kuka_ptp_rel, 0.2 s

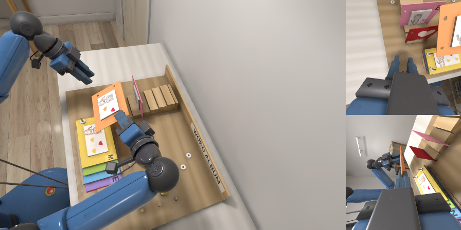R joints -7 18 96 78 -102 -3, 484 46 187, -21 94 -27, 46 -15 -87, 1. L joints 27 -9 141 26 -105 -34, 415 282 124, 54 -20 -82, -34 -94 0, 24. Torso joints 622. Base. Camera 444 -284 692, 30 49 -82, 93 -34 14

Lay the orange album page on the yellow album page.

R: PTP_REL {A1 1.23, A2 -2.93, A3 -0.31, A4 1.75, A5 -1.36, A6 8.49}
R: GRIP(0.0)
L: PTP_REL {A1 0.02, A2 -0.05, A3 0.07, A4 0.02, A5 -0.01, A6 -0.01}
